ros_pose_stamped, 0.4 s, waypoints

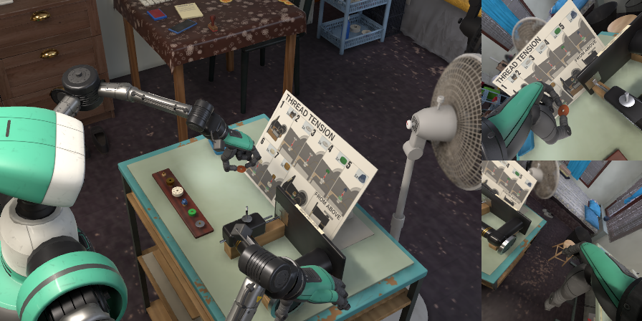R 407 -436 351, 0 0 -100, 100 0 0, 96, tips 15 -12 123, 21 106 124, 4 106 125, -13 107 122, -28 104 102. L 592 114 186, 0 -1 -100, -98 19 0, 12, tips 17 -27 106, 18 -64 108, 6 -45 64, -10 -42 57, -22 -42 52. Base. Camera -6 -906 1222, 38 66 -65, 87 -50 0
right_pose: {position: {x: 0.4068, y: -0.4360, z: 0.3505}, orientation: {x: -0.707, y: -0.707, z: 0.000, w: 0.000}}
right_gripper: {position: 0.0960}
right_thumb: {thumb_x: 0.0149, thumb_y: -0.0120, thumb_z: 0.1231}
right_index: {index_x: 0.0211, index_y: 0.1056, index_z: 0.1242}
right_middle: {middle_x: 0.0039, middle_y: 0.1063, middle_z: 0.1253}
right_ring: {ring_x: -0.0125, ring_y: 0.1067, ring_z: 0.1216}
right_little: {little_x: -0.0281, little_y: 0.1043, little_z: 0.1022}
left_pose: {position: {x: 0.5919, y: 0.1141, z: 0.1856}, orientation: {x: 0.635, y: -0.773, z: 0.005, w: 0.005}}
left_gripper: {position: 0.0118}
left_thumb: {thumb_x: 0.0172, thumb_y: -0.0274, thumb_z: 0.1061}
left_index: {index_x: 0.0179, index_y: -0.0638, index_z: 0.1078}
left_middle: {middle_x: 0.0063, middle_y: -0.0446, middle_z: 0.0639}
left_ring: {ring_x: -0.0104, ring_y: -0.0424, ring_z: 0.0572}
left_little: {little_x: -0.0218, little_y: -0.0415, little_z: 0.0520}
base: {forward: 0.0000, left: 0.0000, turn_left: 0.000}

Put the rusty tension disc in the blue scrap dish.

right_pose: {position: {x: 0.4069, y: -0.4361, z: 0.3499}, orientation: {x: -0.707, y: -0.707, z: 0.000, w: 0.000}}
left_pose: {position: {x: 0.6509, y: 0.2529, z: 0.1578}, orientation: {x: 0.730, y: -0.684, z: 0.003, w: 0.001}}
left_gripper: {position: 0.0082}
left_thumb: {thumb_x: 0.0170, thumb_y: -0.0291, thumb_z: 0.1047}
left_index: {index_x: 0.0178, index_y: -0.0602, index_z: 0.1064}
left_middle: {middle_x: 0.0064, middle_y: -0.0446, middle_z: 0.0639}
left_ring: {ring_x: -0.0101, ring_y: -0.0418, ring_z: 0.0574}
left_little: {little_x: -0.0214, little_y: -0.0415, little_z: 0.0519}
base: {forward: -0.0002, left: 0.0000, turn_left: 0.000}
